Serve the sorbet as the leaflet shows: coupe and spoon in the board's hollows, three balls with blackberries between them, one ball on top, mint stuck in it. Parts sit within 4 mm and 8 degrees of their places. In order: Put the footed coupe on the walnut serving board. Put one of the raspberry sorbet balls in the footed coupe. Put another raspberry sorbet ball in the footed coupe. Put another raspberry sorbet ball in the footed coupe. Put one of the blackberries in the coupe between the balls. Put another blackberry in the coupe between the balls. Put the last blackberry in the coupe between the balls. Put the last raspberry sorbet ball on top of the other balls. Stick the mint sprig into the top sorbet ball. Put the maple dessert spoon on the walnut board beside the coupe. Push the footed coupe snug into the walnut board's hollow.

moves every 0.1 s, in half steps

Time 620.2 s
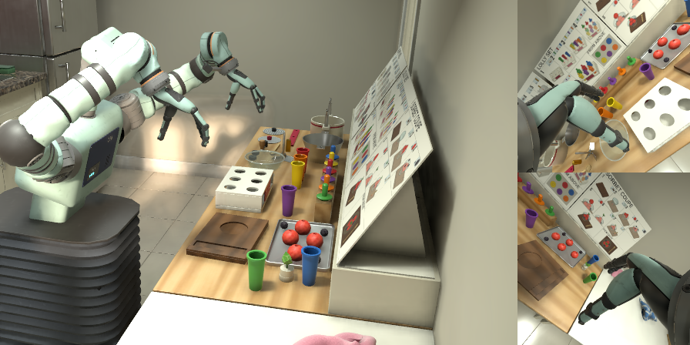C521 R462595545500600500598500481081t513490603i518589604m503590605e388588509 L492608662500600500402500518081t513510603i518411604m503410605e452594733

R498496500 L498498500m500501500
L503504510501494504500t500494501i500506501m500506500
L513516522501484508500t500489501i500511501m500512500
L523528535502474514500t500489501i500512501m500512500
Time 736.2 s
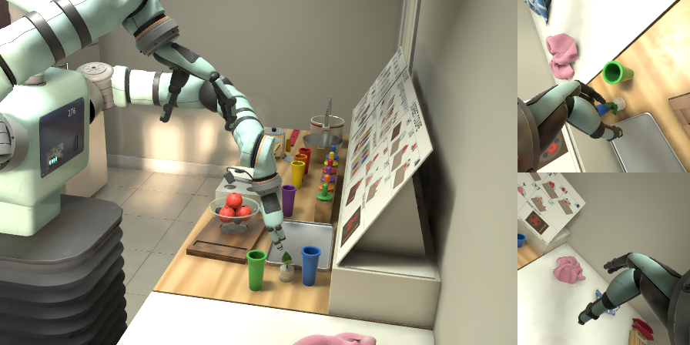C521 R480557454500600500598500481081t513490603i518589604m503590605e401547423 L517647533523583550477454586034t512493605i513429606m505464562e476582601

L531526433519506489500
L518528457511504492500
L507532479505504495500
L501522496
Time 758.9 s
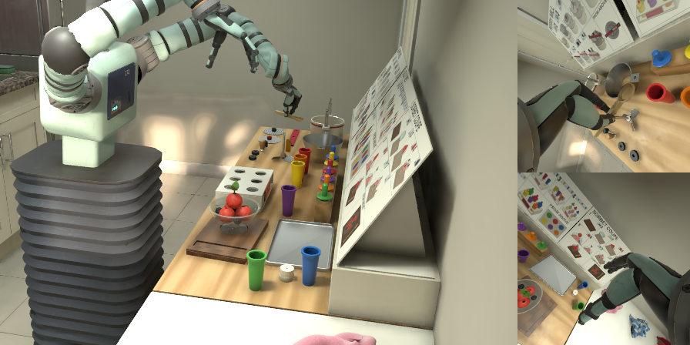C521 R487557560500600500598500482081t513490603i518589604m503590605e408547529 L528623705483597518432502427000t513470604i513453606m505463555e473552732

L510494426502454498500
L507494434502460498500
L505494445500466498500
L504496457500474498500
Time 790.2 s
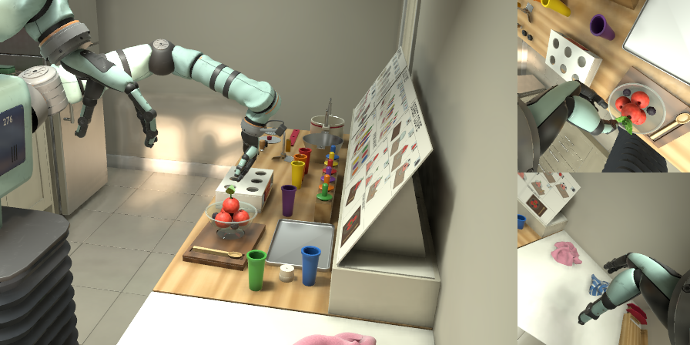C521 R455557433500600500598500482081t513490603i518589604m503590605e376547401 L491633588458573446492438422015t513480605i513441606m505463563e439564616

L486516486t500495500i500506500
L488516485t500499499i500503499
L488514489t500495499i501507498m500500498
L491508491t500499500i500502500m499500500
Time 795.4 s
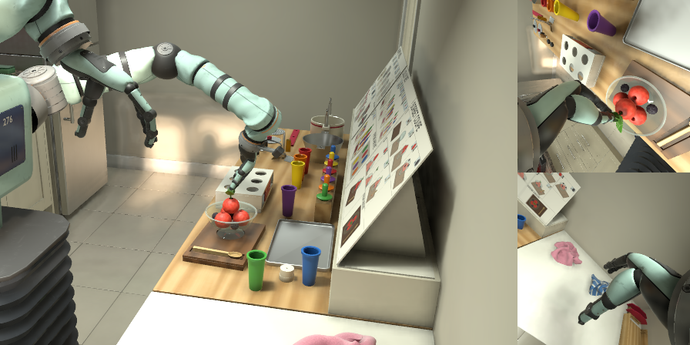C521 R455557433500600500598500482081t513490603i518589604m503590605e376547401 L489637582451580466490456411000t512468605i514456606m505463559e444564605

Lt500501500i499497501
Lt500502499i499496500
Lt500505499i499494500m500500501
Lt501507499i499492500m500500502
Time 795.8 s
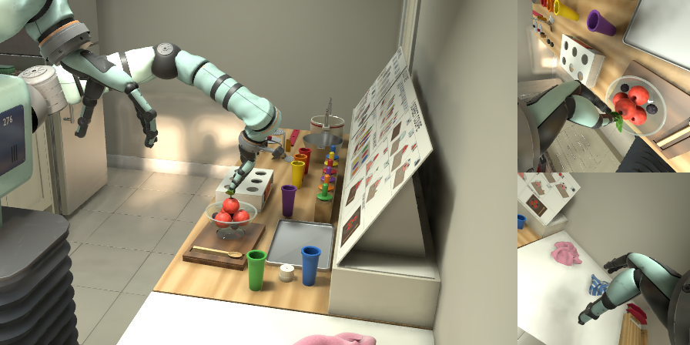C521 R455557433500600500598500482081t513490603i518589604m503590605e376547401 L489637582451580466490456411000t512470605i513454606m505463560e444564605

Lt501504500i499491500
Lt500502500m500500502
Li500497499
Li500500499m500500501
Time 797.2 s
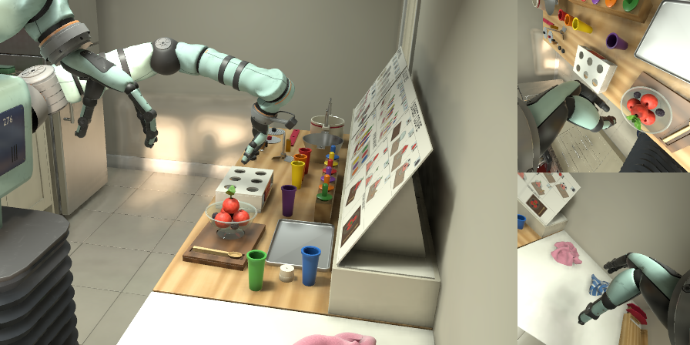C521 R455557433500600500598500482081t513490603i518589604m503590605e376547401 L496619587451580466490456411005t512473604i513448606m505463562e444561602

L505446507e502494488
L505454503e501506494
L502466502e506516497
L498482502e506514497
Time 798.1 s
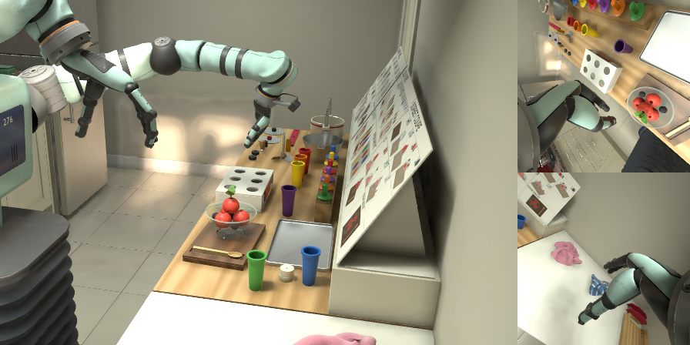C521 R455557433500600501598500482081t513490603i518589604m503590605e376547401 L497610588452581467488457411006t512474604i513448605m505463562e443560604

L480472515496514488500t501516500i500484500
L480472517496514488500t501515500i500485500
L482474517496514488500t500510500
L484474514496516488500
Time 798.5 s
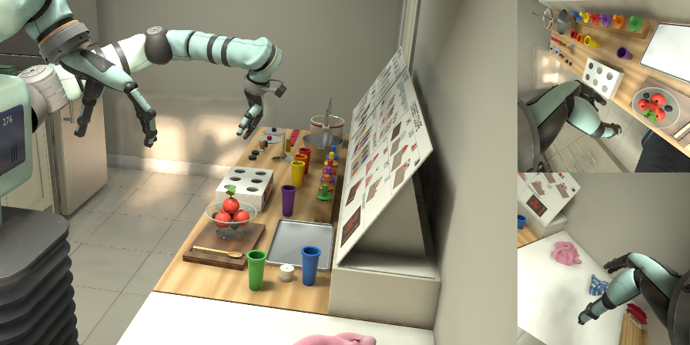C521 R455557433500600501598500482081t513490603i518589604m503590605e376547401 L493604591457585470474456414031t513490605i513431606m505463562e437556614

L484476512496516488500
L484478512495512491500
L489484508
L494492503500502498500
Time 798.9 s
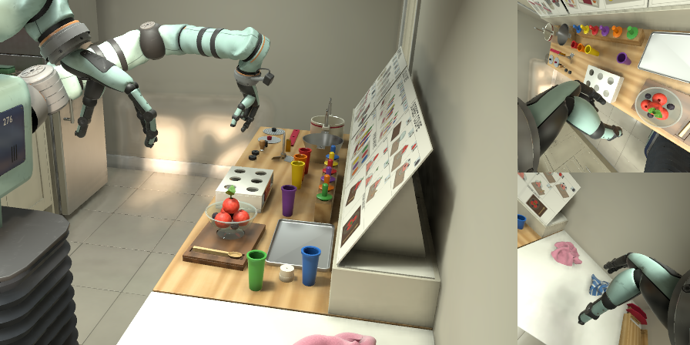C521 R455557433500600500598500482081t513490603i518589604m503590605e376547401 L491601594460587472463456418033t513492605i513430606m505463562e433554621

hold
hold
L498498500
hold
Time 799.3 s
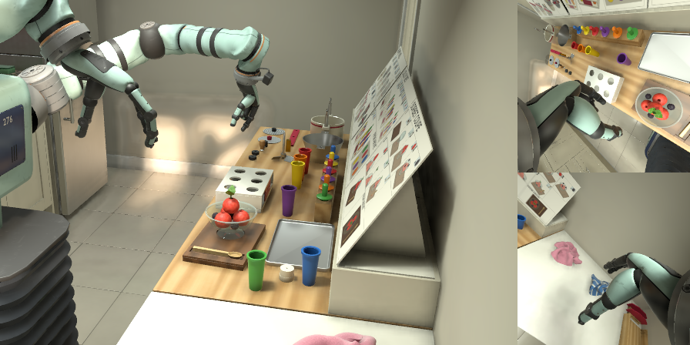C521 R455557433500600500598500482081t513490603i518589604m503590605e376547401 L491601594460587472463457418033t513492605i513430606m505463562e432554621

hold
hold
hold
hold
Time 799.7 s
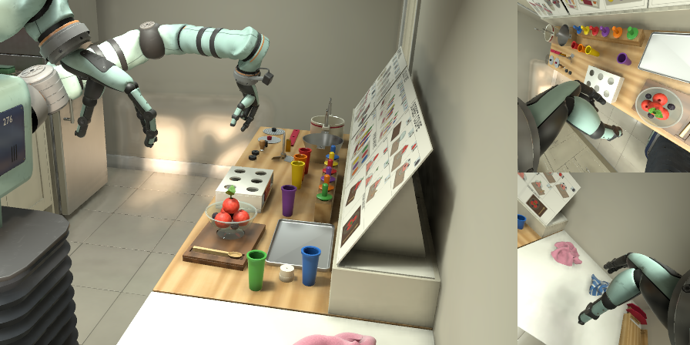C521 R455557433500600500598500482081t513490603i518589604m503590605e376547401 L491601594460587472463457418033t513492605i513430606m505463562e432554621

hold
hold
hold
hold
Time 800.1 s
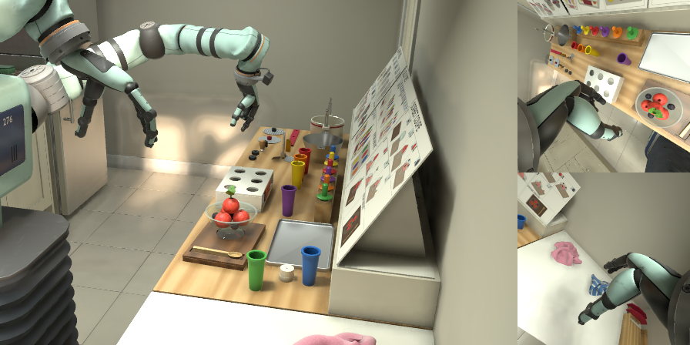C521 R455557433500600500598500482081t513490603i518589604m503590605e376547401 L491601594460587472463457418033t513492605i513430606m505463562e432554621

done
